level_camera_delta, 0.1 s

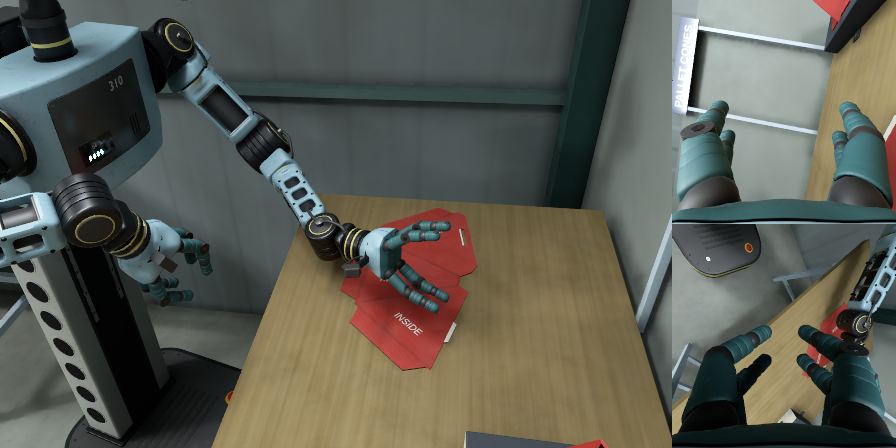R -253 574 667, 28 86 43, 59 -51 63, 27, tips 19 -20 131, 19 23 132, -19 23 132, -19 -23 132. L 131 625 723, 82 -11 -56, 1 98 -18, 112, tips 19 66 131, 19 -66 131, -19 -66 131, -19 66 131. Base. Camera 761, -3 59 81, 100 5 0

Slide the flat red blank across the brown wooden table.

R509520520515505486487t500503499i500493498m500493498r500507498 L513505515481498517500m500500500r500500500 B500500500
